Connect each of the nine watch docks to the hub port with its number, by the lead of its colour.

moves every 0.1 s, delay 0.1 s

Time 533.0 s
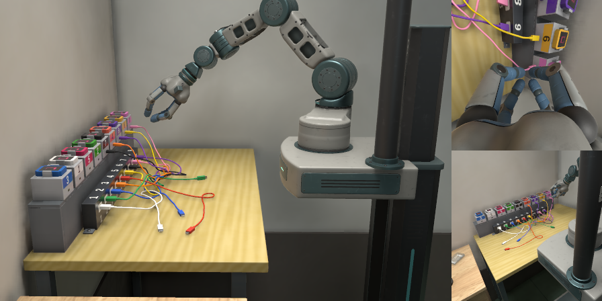C516 R440579640431572492441452565015t500483657i518500658m500518658r482500657e541495623

R509501485498482498500t500502500i498500500m500498500r503500500
R510502485498481497500t500504498i493500497m500493497r506500497
R510502484498481497500t500507496i489500494m500489494r511500494
R509502483499481497500t500499501i501500501m500502501r499500501
R510502483499481497500m500504502
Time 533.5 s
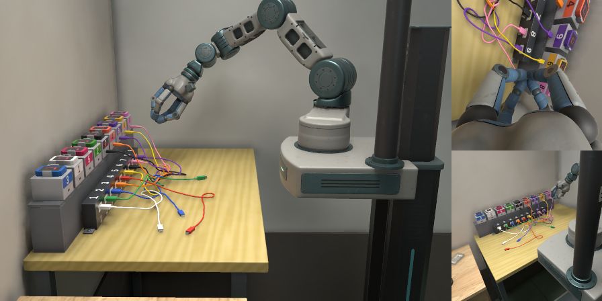C516 R445579631441575468421456543004t500488655i511500655m500511655r488500655e539498628

R509502482499481497500e491511509
R509502483499481497500
R510503483500481497500
R510503483500481497500
R510503483500481497500
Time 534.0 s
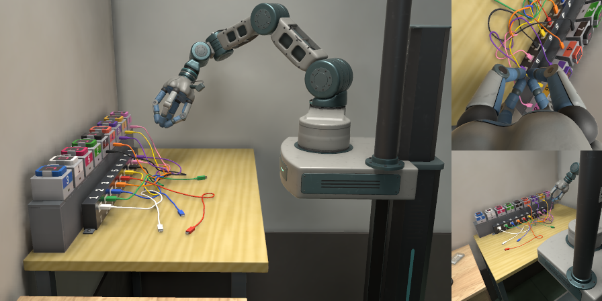C516 R451581621460577451409461513011t500485658i515500657m500515657r485500657e534502632

R509503484500481497500
R509503484500481497500
R509503484501480497500
R510503484501481497500
R509503485501481497500
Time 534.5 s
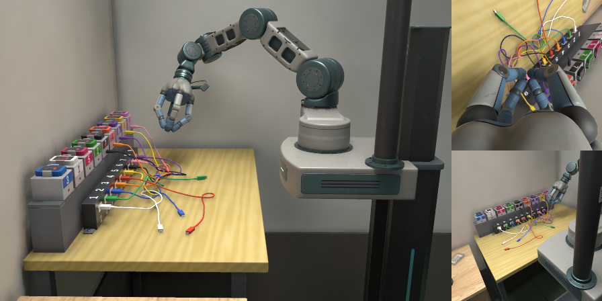C516 R457582613483579442408465480011t500485658i515500657m500515657r485500657e525506633

R509503486501481498500
R509504486501481498500
R509504486502481497500e479499493
R509504486502481497500e478496491
R508504486502481498500e480494489
